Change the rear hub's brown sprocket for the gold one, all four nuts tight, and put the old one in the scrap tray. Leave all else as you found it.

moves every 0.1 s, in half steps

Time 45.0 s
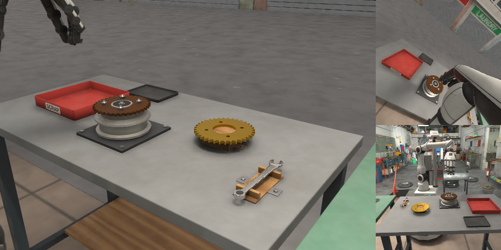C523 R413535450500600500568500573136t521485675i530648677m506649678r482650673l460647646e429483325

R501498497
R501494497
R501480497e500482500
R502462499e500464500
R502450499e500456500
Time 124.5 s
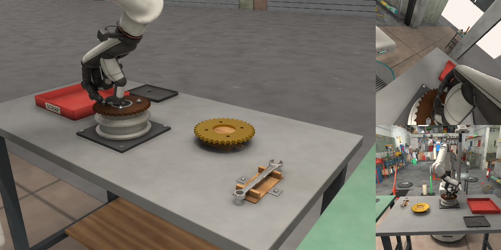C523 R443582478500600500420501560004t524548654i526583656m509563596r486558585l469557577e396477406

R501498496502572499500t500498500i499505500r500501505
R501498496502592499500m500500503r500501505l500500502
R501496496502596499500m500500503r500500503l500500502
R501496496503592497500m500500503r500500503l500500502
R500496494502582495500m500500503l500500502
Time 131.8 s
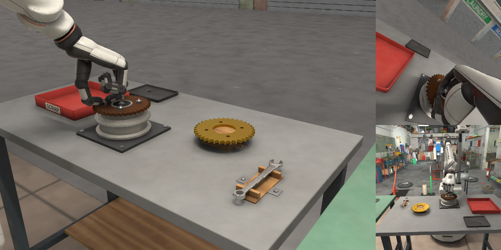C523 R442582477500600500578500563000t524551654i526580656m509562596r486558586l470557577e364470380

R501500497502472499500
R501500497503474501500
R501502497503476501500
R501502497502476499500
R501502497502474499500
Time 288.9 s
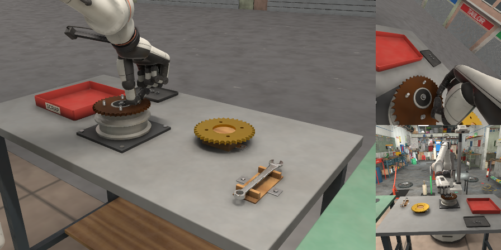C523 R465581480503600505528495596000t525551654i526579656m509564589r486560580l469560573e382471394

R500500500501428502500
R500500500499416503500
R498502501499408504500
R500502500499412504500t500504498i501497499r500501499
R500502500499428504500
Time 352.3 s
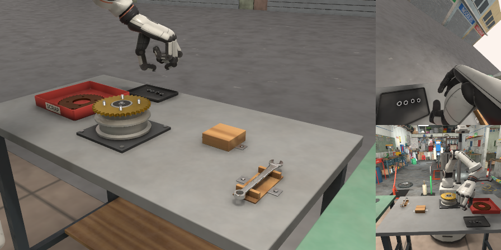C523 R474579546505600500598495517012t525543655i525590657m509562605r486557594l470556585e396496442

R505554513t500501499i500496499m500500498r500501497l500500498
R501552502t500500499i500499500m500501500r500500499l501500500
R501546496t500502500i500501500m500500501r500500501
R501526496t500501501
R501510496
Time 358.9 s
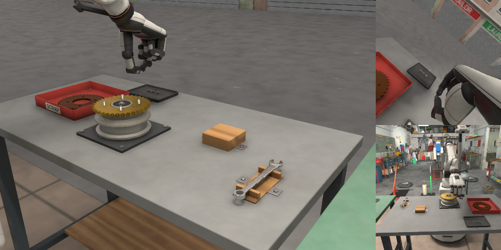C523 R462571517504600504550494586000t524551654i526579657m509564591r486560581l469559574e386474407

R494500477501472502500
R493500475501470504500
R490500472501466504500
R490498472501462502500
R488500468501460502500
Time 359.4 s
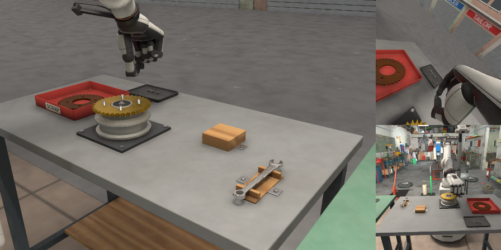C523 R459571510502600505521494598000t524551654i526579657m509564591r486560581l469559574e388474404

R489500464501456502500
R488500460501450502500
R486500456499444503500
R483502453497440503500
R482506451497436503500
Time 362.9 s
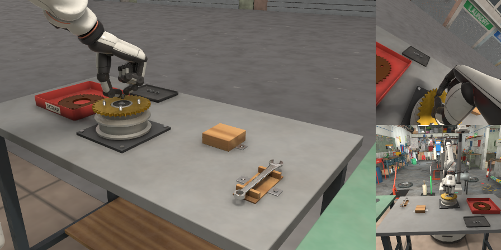C523 R453580489502600503577496563000t524552655i526579657m509564589r485561580l469560573e372470390

R497504497500538500500
R497504497497546499500
R495504498497558499500
R495504498498572501500
R496504499498580501500
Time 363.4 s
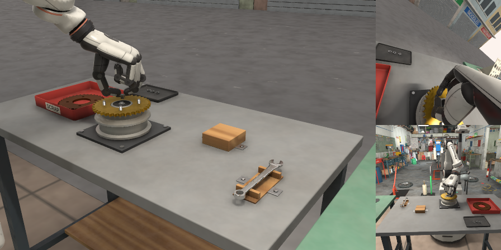C523 R452580489503600502598497519000t524552655i526579657m509564589r485561580l469560573e374471395

R496504499498588501500
R496504499498592501500
R496504501498596501500
R496504501499600503500t502505497
R496504501499602503500
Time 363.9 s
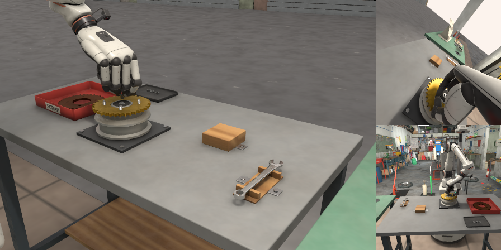C523 R451580489503600501576498435000t524551655i526578657m509564589r485561580l469560573e383477418

R499504503499602503500
R499504503499606504500
R501504504501608504500
R501504504501606502500
R503504503501606502500
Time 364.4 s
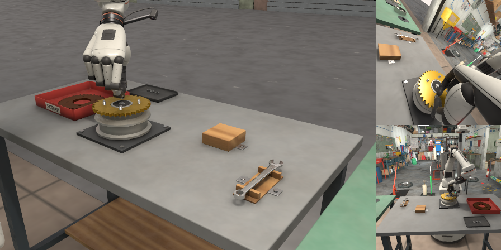C523 R450580490501600499487499401000t524551655i526579657m509564589r485561580l469560573e398493437

R503506501503604501500
R504504501503600501500
R504504499503590501500
R506504498503570501500
R505504496503550501500
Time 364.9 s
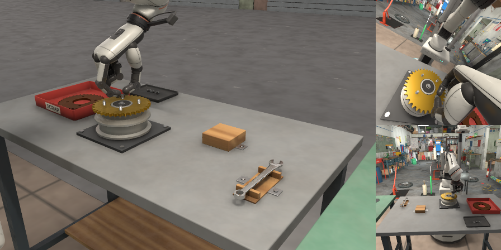C523 R450581491501600499416500446000t524551654i526579657m509564589r485561580l469560573e410498436

R502504495504526501500
R502504495
R502504495503500501500
hold
hold
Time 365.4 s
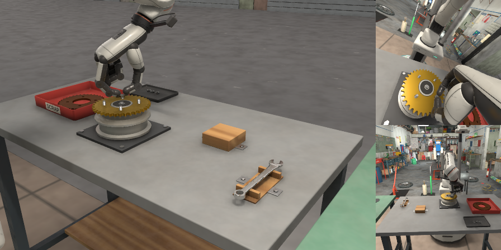C523 R451581491500600500410500456000t524551654i526579657m509564589r485561580l469560573e411498434

Rt501505498i500497498
Rt500502499i500499499
R502504495500498500500t500499500i500501500
Rt500498500
Rt501497500i500502500
R501500497502496499500t500497500i499503500
R499498498502482499500t500495500i499507500m500500502r500499501l500499501
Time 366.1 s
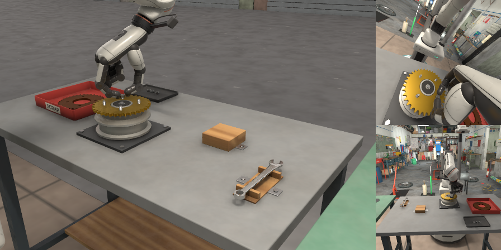C523 R451581491500600500411501454003t524549654i526581657m509564589r485561580l469560573e411498434

R497498497500464500500i499508500m500499508r501497504l501497504
R499500496500438500500t500498500i499505500m500497510r501496506l502496506
R499500496500414500500m500498511r500498508l501499506
R497498497497402499500i500499500m500500508r500499506l501499504
R496498495497396497500m500500503r500499504
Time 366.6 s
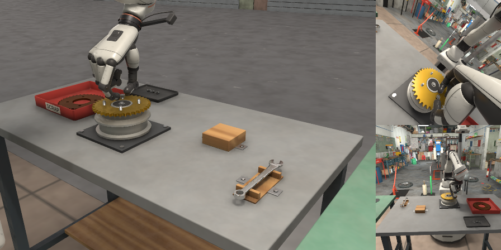C523 R451582490500600502447501415008t524545654i525588657m509561601r486557587l469556579e404496437

R498496494499392496500m500501503r500500503l500500502
R500496494499392498500r500500503l500500502
R501496496497394499500r500500503l500500503
R501496497499392496500r500500503
R501496497501392497500l501500502
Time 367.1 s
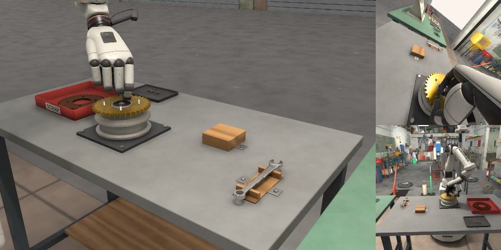C523 R451582490499600501554501416008t524545654i525588657m509562605r486556593l469556583e388482426

R502496495501396497500
R502496495501400497500
R501496497501400497500
R501496497504402499500
R501496497504406499500
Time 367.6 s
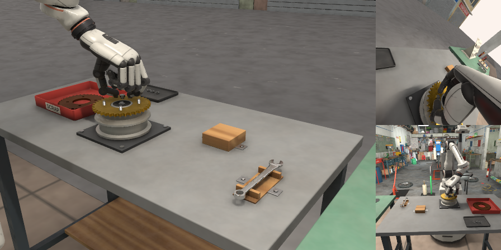C523 R452582489499600499599501488008t524545654i525588657m509562605r486557594l470556584e377472402

R501496497504416499500
R499496498504432499500
R502496499504444499500
R502496499504454501500
R501496497504462501500
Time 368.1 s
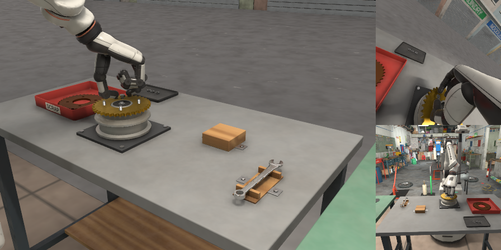C523 R452581490500600499582500557008t524545654i525588657m509562605r486557594l470556584e374470392

R501496497502466499500
R502496499502468499500
R503498501503470501500
R502498499503472501500
R502498499503472501500
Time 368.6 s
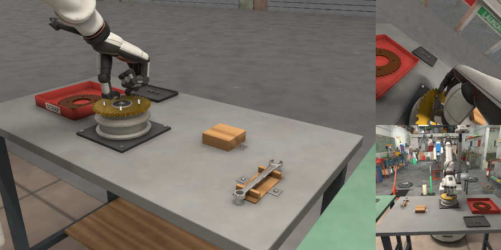C523 R452581490501600500562500579008t524545654i525588657m509562605r486557594l470556584e374470392

R502498499503470501500
R502498499501466502500
R500498500501462502500
R500498500503456501500
R500498500503450501500
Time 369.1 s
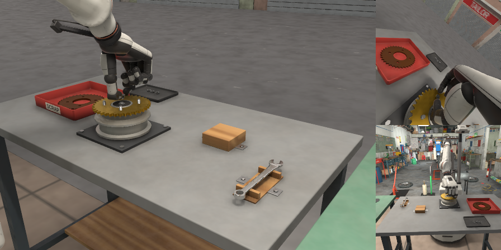C523 R453581490501600500531500595008t524545654i525588657m509562605r486557594l470556584e378471394

R501498502503444501500
R501500502501438502500
R500500500499426503500
R498500501499414504500
R498500501499408504500
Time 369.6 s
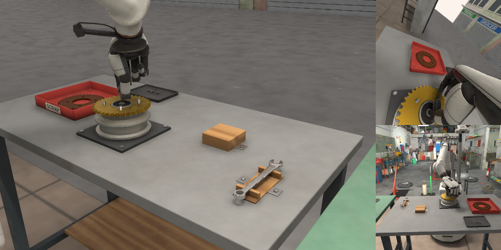C523 R453581490502600500474500597008t524545654i525588657m509562605r486557594l470556584e392475403

R498500501499406503500
R498500501497422503500
R500500500498442505500
R499500498498470505500
R499500496497492503500
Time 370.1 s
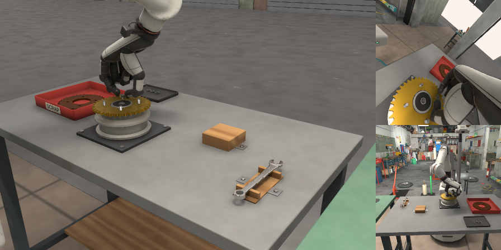C523 R452581491501600501417500556008t524545654i525588657m509562605r486557594l470556584e406484415

hold
hold
R499500498t500502501i500497500
R499502498t500505500i500495500
R499502498500502500500
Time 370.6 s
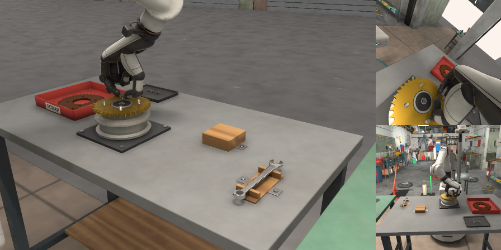C523 R452582491500600500417500556005t524547655i525585657m509562605r486557594l470556584e406484415

Rt500504500i501495500
Ri501495500
R499498498500504500500t500498500i501495500
R499498498500520500500t500499499i500499499
R501498497500540500500t501502498i500497497m500500498r500501497l500500498
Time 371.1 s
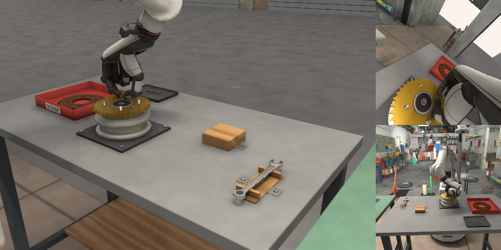C523 R452582491500600500419500559001t524549655i526581658m509562605r486557594l470556584e405483414

R502498495501564497500t501506498i500496497m500499495r500500496l500500496
R502496495501584497500i501495497r500500496l501500496
R501496496502588499500i501494498m500500495r500500496l501501496
R501496496504588499500m500500495r500500496l501501496
R501496496503580497500r500500496
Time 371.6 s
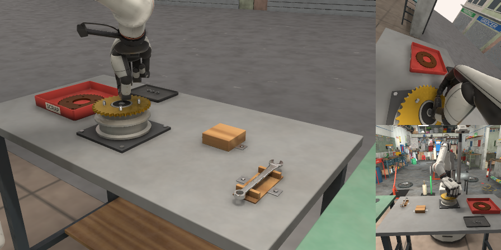C523 R453582491498600499483500598000t525551654i526580656m509562598r486557588l470557579e390474402

R498496494501572496500t500505498m500500496r500501496l500501497
R499498496501562496500m500500496r500501496l500501497
R499498496501552496500m500500496r499501496l500501497
R499496496501546497500m500501496r499501496l500501497
R499498496501540497500
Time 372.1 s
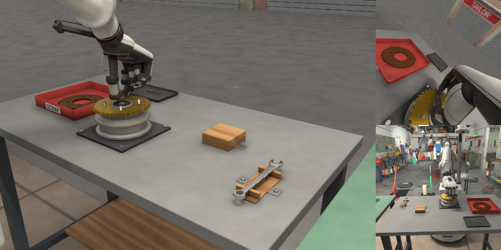C523 R453582490499600500538500592000t524551654i526580657m510562592r486558582l470558574e378471394

R499498496501534497500
R499498496499530498500m500502498r500502499l500501499
R499498496499528498500
R499498498499526498500
R497498499499526498500i501494497r499502499
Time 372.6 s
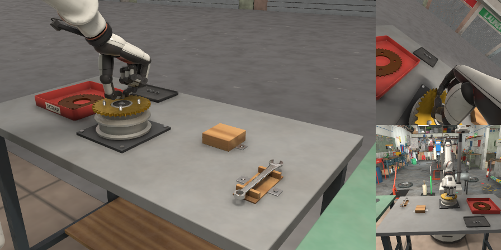C523 R453582490499600501564500577000t524551654i526580657m510564589r486560580l469560572e374470392

R497500497499526498500
R497500497499528498500
R499500498499530498500
R499500496499534498500
R497500497498540501500
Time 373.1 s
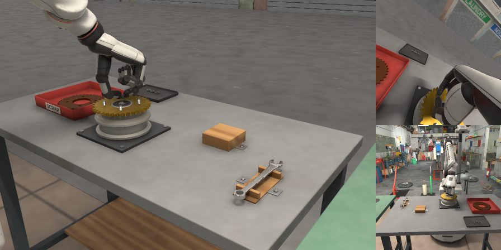C523 R452581490500600501583499556000t524552654i526580657m510564589r485561579l469560572e373470392

R497500497498550501500
R497500497497560499500
R497500497497574499500
R497500499497586499500
R496502499497594499500
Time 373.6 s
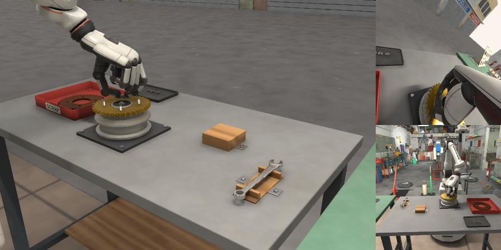C523 R452581489500600502600500505000t524552654i526580657m510564589r485561579l469560572e377472401

R496502499498598501500
R496502499496602501500
R496502501497606503500
R496504501497606503500
R496504501497608503500
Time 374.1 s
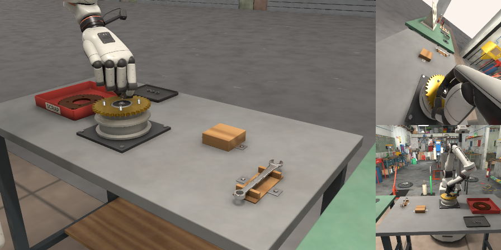C523 R451581489502600502553501415000t523551654i526579656m510564589r485561579l469560572e387482425

R497504503499610504500
R499504503501608504500
R499504503501606504500
R499504503501608504500
R501504504501606504500
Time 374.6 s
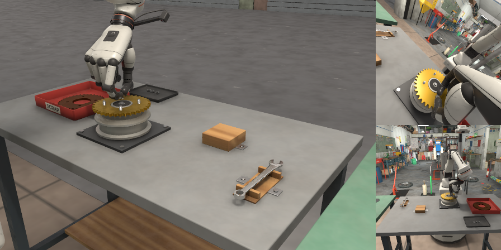C523 R451582490503600500455501411000t524551654i526579656m510564589r485561579l469560572e404496438

R503504501501598504500
R502502499504578505500
R502502499505552502500
R502502499503528503500
R500502500503510503500
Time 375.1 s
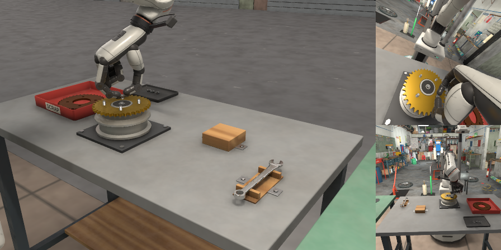C523 R451582491501600499411501455000t524551653i526580656m510564589r485561579l469560572e411498434

R499502498
hold
Rt501503499i501495498
R499500498t500501500i500498499
Rt500499500i500501500
R499498498503498501500
Rt500498500i500502500
